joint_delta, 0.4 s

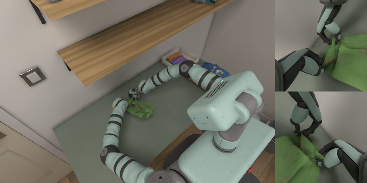R joints 101 24 -124 64 79 -24 78, 647 -37 792, -1 5 -100, 96 29 1, 4, tips 14 33 102, 18 48 103, 3 51 104. L joints 64 29 -53 71 58 -63 51, 635 56 796, 1 -6 -100, -93 36 -3, 0, tips 14 -35 103, 17 -47 105, 3 -46 104. Torso joints 216. Base. Camera 61 306 1720, 52 -35 -78, -62 -78 -7

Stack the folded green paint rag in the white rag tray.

R502510502525460494543503t499497501i500500501m500499500 L500500500499500501499500t501488495i500509497m500503499 B500500500
